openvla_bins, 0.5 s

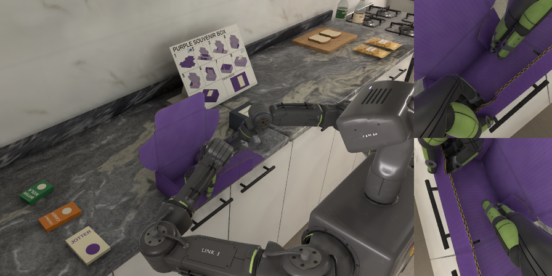R 89 104 1317, 14 82 55, -99 6 15, 30, tips 57 104 74, 27 143 97, 5 153 102, -17 142 102, -40 121 88. L -4 171 1196, 8 88 47, 60 33 -73, 0, tips 16 -37 124, 21 -50 125, 4 -48 125, -13 -46 121, -28 -49 109. Base. Camera 1759, 0 -82 -57

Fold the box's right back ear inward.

164 109 141 128 98 93 79 127 127 128 128 128 128 127 129 129 128 128 127 128 128 128 128 128 128 128 128 128 0 128 128 128 128 128 128 128 128 128 128 128 128 128 128 128 128 128 128
